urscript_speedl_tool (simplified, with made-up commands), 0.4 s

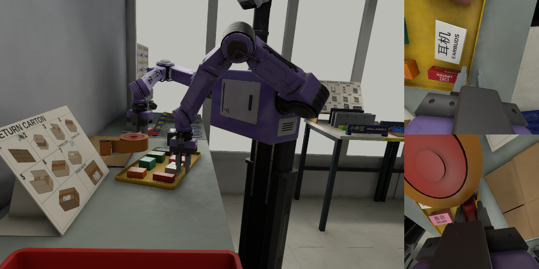R -244 316 1075, 0 100 0, -95 0 30, 26. L -53 391 950, 1 100 0, 97 -1 -24, 24. Base. Camera 438, 1 25 97, 100 -5 0

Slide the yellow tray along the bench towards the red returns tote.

right: speedl(in_tool([0.000, 0.000, 0.000, 0.00, 0.00, 0.00]), a=5)
right: rq_move(211)
left: speedl(in_tool([-0.001, -0.002, 0.040, 0.00, 0.00, 0.00]), a=5)
left: rq_move(190)
set_base([0.000, 0.000, 0.000])
